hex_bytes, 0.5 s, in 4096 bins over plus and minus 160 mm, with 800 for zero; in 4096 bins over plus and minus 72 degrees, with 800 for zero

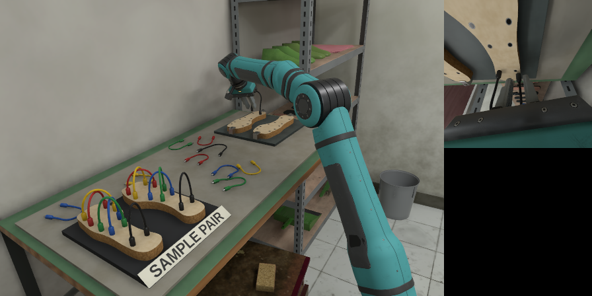R 103 413 1420, 37 87 34, -84 15 53, 22. Camera 490, -2 39 92, 100 6 0

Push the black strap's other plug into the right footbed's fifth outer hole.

7FD7FE85B7FB8007F6CCA
